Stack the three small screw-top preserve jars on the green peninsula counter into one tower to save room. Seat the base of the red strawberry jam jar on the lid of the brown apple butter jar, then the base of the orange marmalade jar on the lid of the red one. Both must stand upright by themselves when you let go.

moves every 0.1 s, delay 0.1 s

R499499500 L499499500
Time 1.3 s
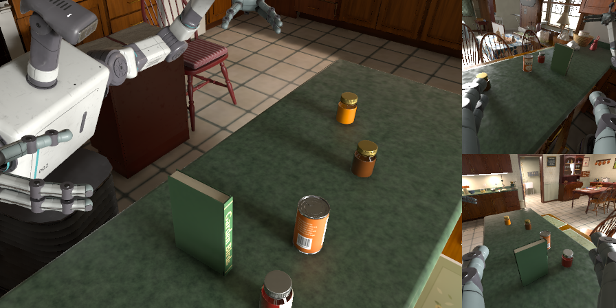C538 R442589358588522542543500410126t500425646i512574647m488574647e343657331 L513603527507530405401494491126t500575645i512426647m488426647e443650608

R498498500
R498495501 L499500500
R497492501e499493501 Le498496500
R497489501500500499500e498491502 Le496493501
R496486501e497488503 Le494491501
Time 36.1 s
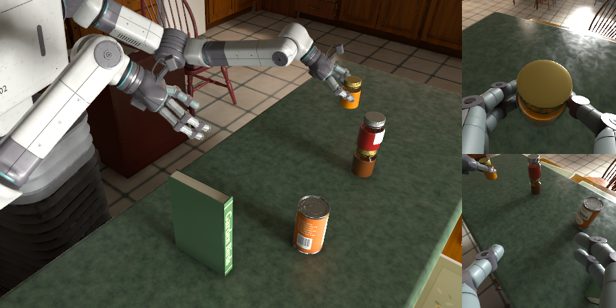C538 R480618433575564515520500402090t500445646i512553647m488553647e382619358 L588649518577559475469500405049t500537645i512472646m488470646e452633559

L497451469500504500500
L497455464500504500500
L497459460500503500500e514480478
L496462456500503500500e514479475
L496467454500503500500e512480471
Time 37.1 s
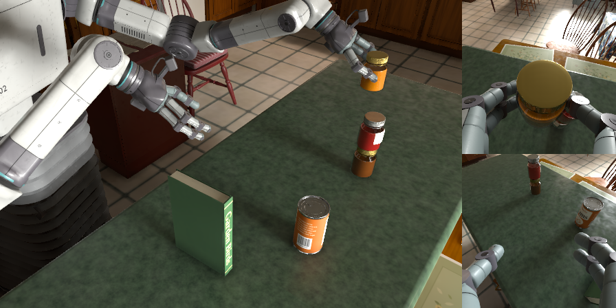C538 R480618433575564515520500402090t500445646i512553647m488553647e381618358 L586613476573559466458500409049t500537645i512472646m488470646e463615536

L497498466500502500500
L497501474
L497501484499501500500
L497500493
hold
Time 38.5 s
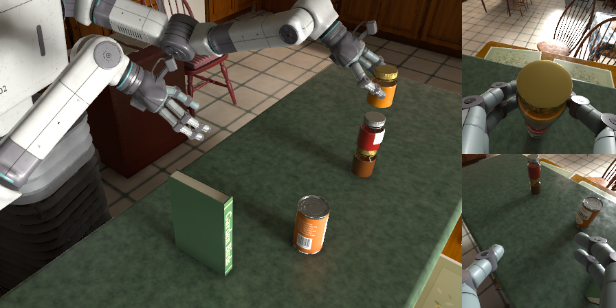C538 R480618433575564515520500402090t500445646i512553647m488553647e381619358 L585614459572559463454500411049t500537645i512472646m488470646e463611524

L498516500502500502500
L498515500501500502500
L498511500
L498506500
L498503501
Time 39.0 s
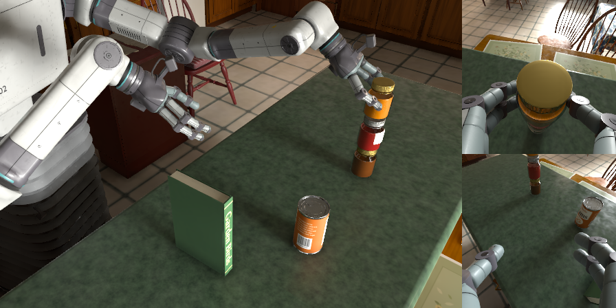C538 R480618433575564515520500402090t500445646i512553647m488553647e381619358 L585622458570562465454500411049t500537645i512472646m488470646e463612523

L498500501
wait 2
Lt500483497i500513497m500514497
L498498501t500501500i500501500m500501500
Li500499500m500499500
Lt500501500i500498500m500498500
Lt500501500i500498500m500498500
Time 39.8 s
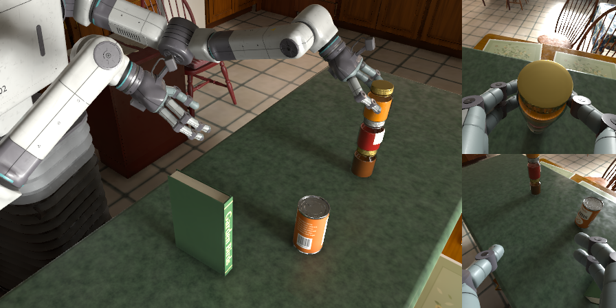C538 R480618433575564515520500402090t500445646i512553647m488553647e381619358 L585623459570562465454500411054t500540645i512470647m488468647e462613523

Lt500502500i500498500m500498500
Lt500508500i500487500m500489500
Lt500513500i500483500m500484500
Lt500516500i500480500m500481500
Lt500510500
Lt500503500
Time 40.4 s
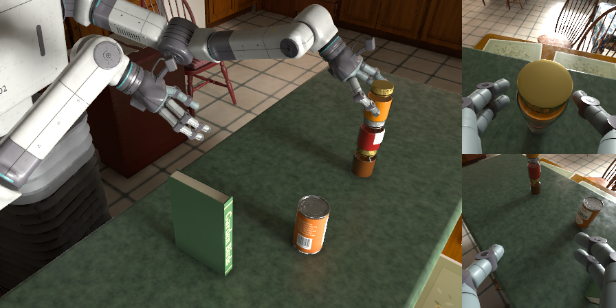C538 R480618433575564515520500402090t500445646i512553647m488553647e382619358 L585623459570562465454500411086t500554645i512452647m488451647e462613523

hold
hold
L495495502i500499500
L491490505
L483481509
L476473512e500508518
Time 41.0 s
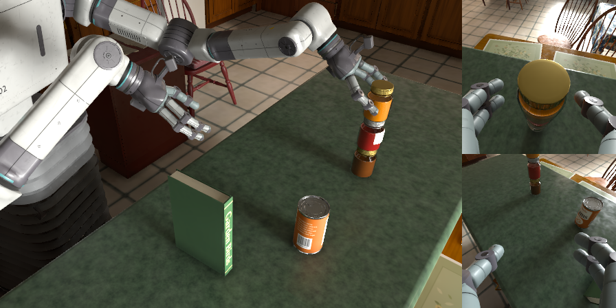C538 R480618433575564515520500402090t500445646i512553647m488553647e382619358 L584621459570562465454500411091t500555645i512447647m488447647e462614525

L473463513e502504518
L473458513e503498514
L478459510
L485465507
L491475504
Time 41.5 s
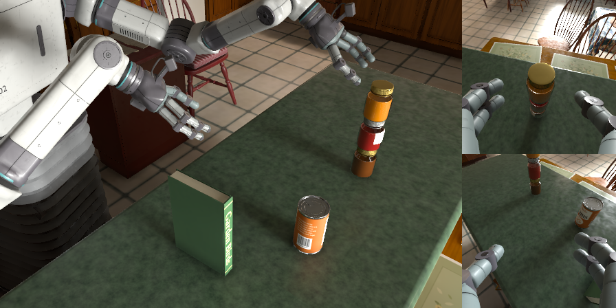C538 R480618433575564515520500402090t500445646i512553647m488553647e382618358 L572604465570562465455500411091t500555645i512447647m488447647e463616533

L495484502
L497492501
L498496500
hold
hold
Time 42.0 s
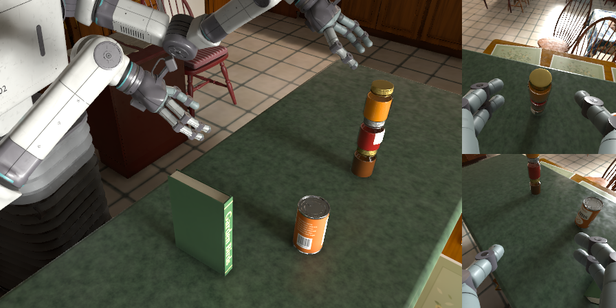C538 R480618433575564515520500402090t500445646i512553647m488553647e382619358 L570597466570562465454500411091t500555645i512447647m488447647e464614533

hold
hold
hold
hold
hold
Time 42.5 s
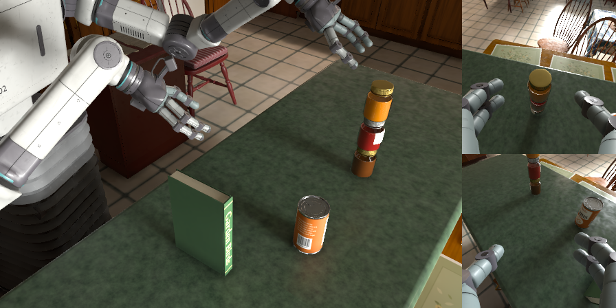C538 R480618433575564515520500402090t500445646i512553647m488553647e382619358 L570597466570562465454500411091t500555645i512447647m488447647e464614533

hold
hold
hold
hold
hold
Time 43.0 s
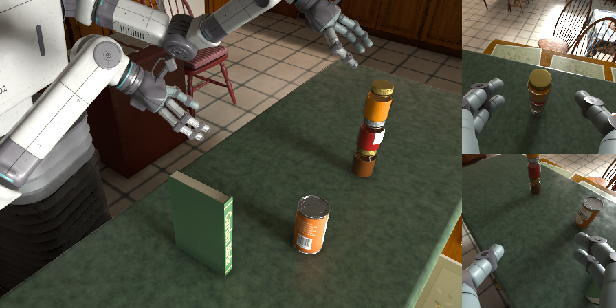C538 R480618433575564515520500402090t500445646i512553647m488553647e382619358 L570597466570562465454500411091t500555645i512447647m488447647e464614533

done
